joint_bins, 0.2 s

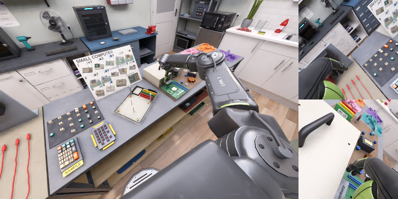R joints 94 41 -122 52 -108 70 -82, 609 -500 76, 1 0 -100, 22 -97 0, 85, tips 15 -3 125, 24 97 126, 6 97 125, -10 40 66, -21 40 59. L joints 6 106 26 115 100 -78 32, 392 372 372, 0 0 -100, -100 0 0, 96, tips 15 12 123, 21 -106 124, 4 -106 125, -13 -107 122, -28 -104 102. Torso joints 462. Base. Head -28 48. Camera 93 -37 569, 59 -32 -74, -47 -88 0

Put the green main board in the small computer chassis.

128 128 128 128 128 128 129 228 128 128 128 128 128 128 128 128 128 128 128 128 128 128 128 128 128 128 128 128 128 128 255 128 128 128 128 128 128 128 128 128 128 128 128 128 128 128 128 128 128 128 128 128
